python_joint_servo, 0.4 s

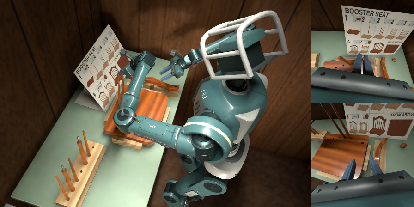R joints 9 80 -38 133 -143 32 34, 404 -238 181, 63 40 -67, 53 -85 0, 40. L joints 77 4 -78 88 -143 90 73, 553 -68 287, 65 -5 -76, -8 -100 0, 6. Torso joints 446. Base. Camera 35 763 1302, 22 -57 -79, -89 -44 7
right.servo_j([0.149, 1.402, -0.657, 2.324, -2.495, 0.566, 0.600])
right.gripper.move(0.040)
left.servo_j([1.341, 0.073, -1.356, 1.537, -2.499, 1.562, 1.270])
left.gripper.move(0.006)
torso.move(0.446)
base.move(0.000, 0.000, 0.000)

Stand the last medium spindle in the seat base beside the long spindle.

left.servo_j([1.338, 0.078, -1.353, 1.540, -2.494, 1.561, 1.270])
left.gripper.move(0.022)
